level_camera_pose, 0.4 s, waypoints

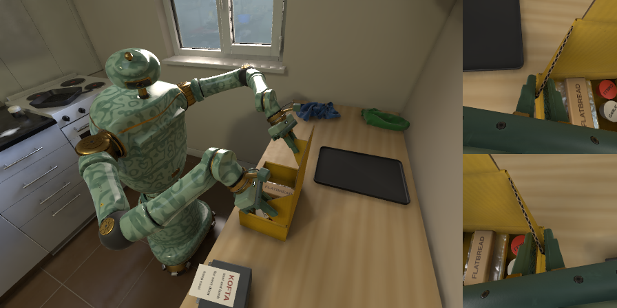R 80 505 359, 65 74 -14, -21 0 -98, 13. L 207 501 620, 52 74 -43, -64 0 -77, 13. Base. Camera 670, -5 63 77, 100 7 0
R520626340565574486479500402013 L552625405552574457436500423013 B500500500

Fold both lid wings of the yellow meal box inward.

R521626346558575468451500413013 L547625399562574474461500408013
